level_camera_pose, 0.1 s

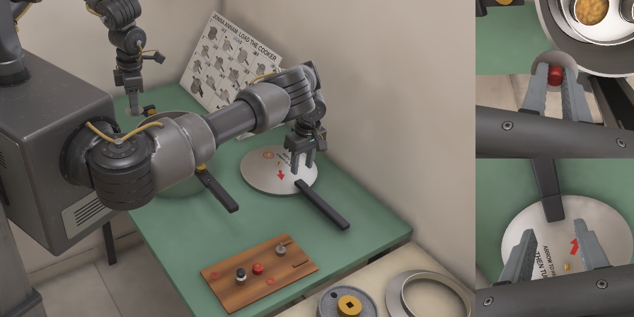R 212 899 1104, 0 100 0, -83 1 -55, 42. L -264 778 1202, -1 100 0, 30 0 -95, 16. Base. Camera 988, 2 62 78, 100 -3 0
R553725526500600500417501445042 L434695551499600500530500405016 B500500500

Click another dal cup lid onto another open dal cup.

L448696548500600500530500405000
